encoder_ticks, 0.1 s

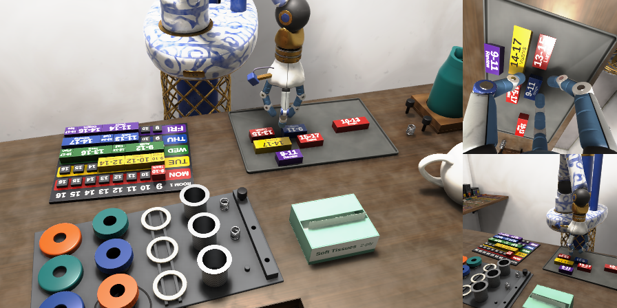R joints -30 33 14 116 -22 30 -119, 393 271 64, 9 -1 -100, -100 1 -9, 38, tips 0 -36 146, 20 12 147, -20 12 146. Torso joints 494. Base. Camera 1272 171 706, -75 -2 -66, -4 100 1
1706,2425,2203,3363,1795,2394,697,38,0,-36,146,20,12,147,-20,12,146,494,0,0,2048

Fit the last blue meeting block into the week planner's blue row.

1699,2454,2234,3349,1761,2383,637,38,0,-36,146,20,12,147,-20,12,147,494,0,0,2048
